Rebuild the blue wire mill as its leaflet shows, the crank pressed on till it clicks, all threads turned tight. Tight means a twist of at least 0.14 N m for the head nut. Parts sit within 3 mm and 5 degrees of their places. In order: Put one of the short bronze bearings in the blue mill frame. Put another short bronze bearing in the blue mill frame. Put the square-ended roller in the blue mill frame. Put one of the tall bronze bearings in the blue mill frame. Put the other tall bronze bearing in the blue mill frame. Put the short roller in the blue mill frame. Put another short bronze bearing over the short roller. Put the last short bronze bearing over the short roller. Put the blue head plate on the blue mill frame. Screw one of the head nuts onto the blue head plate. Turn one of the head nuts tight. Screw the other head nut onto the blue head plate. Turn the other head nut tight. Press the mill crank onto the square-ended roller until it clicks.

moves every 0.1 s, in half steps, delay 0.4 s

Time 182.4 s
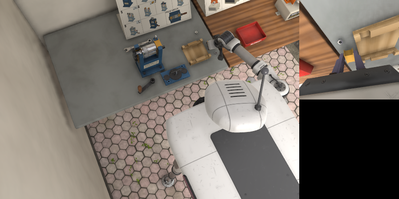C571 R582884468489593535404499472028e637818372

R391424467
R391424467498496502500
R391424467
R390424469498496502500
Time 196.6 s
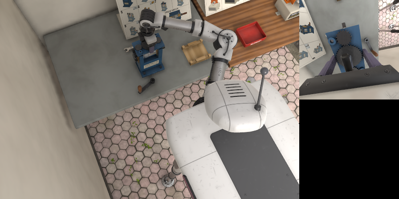C571 R491845445500600500538500408079e579799423

R500500498500500500510
R500500498500500500508
hold
hold
hold
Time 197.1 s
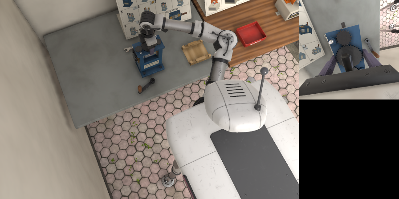C571 R491847445500600500538500408079e579800424

R500500500
R500484502
R500456500
R502422500500494500460
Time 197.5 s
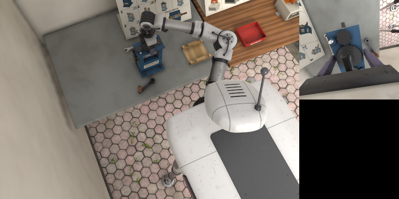C571 R491846445500600500538500408087e579800424

R502394500500484500460
R517404512500468500460
R543446530500452500500
R572502549498444498500e546500484
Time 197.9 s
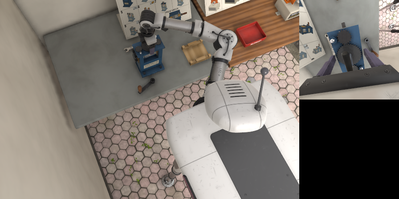C571 R491843445500600500538500408087e579798423

R586546561498444498500e558516484
R590570561500444500500e566532482
R592578561500444500500e562528480
R592578563500444500500e554528481
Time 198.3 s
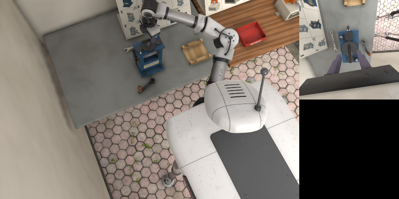C571 R495825448499600500556501417047e579791421

R592576563500446500500
R590578563500454500500
R590578563500468500500
R590578563500482500500
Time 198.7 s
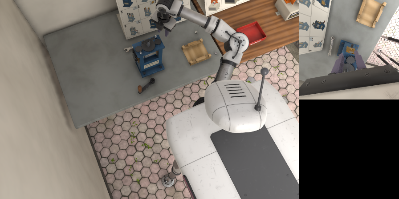C571 R513837460500600500584500446032e591796418

R590576561502492500500
R592576561
R592576563
R588578561
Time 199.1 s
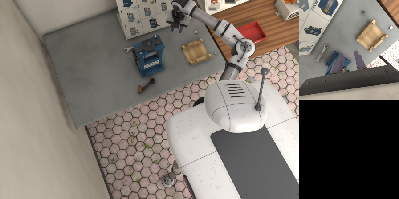C571 R534855475500600499597500476032e602807415

R581578556
R560576544
R532578523
R509572509
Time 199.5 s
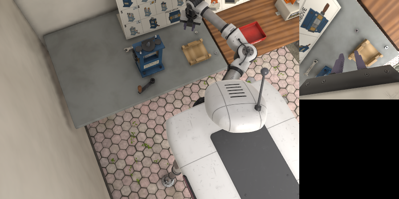C571 R553871488500600500598500478032e604816413

R500560502
R498540500
hold
hold
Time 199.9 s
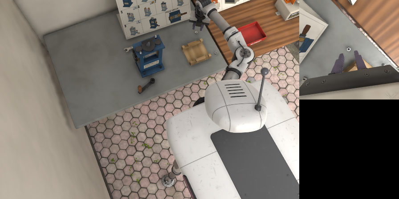C571 R563885495500600500598500478032e603822414

R500498500
hold
hold
hold
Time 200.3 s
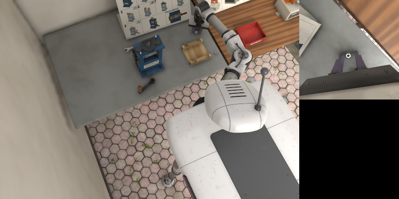C571 R563894495500600500598500478032e603826414

R500500502
hold
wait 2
R498504500500502500500
R496508500500504500468
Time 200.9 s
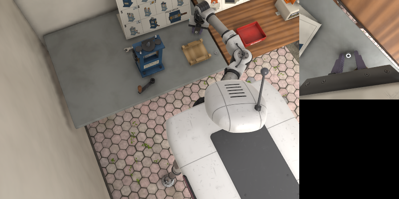C571 R563894496500600500597500478032e603826414

hold
hold
hold
hold
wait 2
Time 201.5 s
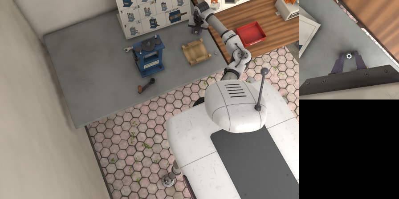C571 R563895496500600500597500476032e602827414

hold
hold
hold
hold
hold
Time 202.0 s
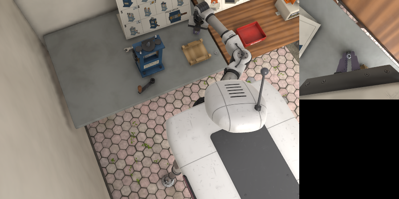C571 R563895496500600500597500476012e602827414

R498472498
R489442493500496500500
R462416478500480500500
R433412463500462500500
R414408451498452500500
R409408447498450500500
R407406447498450500500
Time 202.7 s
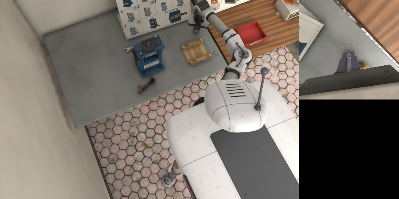C571 R562889495500600501597500477011e603824414

R407406449500448500500e475464514
R407406449498448502500e468462515
R407408447498450502500e464460515
R407408447498450500500
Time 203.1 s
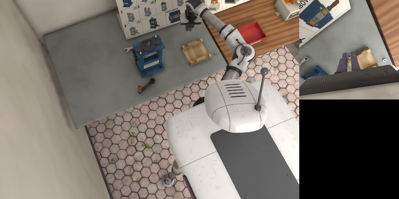C571 R544869485500600501599500511011e602811415

R405410446500450500500
R399430444500450500500
R397454442500452500500
R414482451500462500500
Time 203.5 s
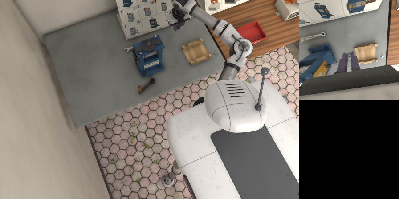C571 R528852475500600500591500542011e597805417

R439500466500474502500
R470508483500486502500
hold
hold
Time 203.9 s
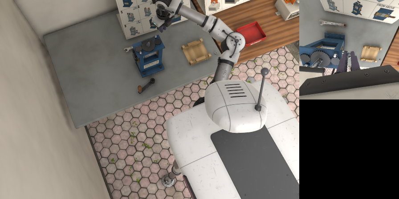C571 R507837463500600501571500570011e586798421

hold
R502500498
R505500494
R509500493
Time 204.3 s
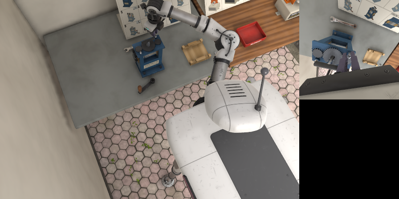C571 R499838459499600501561500579011e581798423

R509502493
R509502495
R504504498
R500504500
R498504500
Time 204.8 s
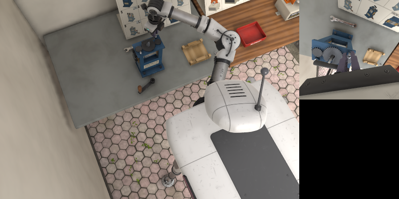C571 R500838458499600501562500579011e583799422

R500504500
R500506500
R500508500
R500508500
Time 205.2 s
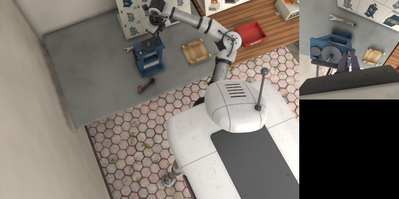C571 R501838457499600501562500579011e583799422

R500508500
R500508500502500502500
R500508500
hold
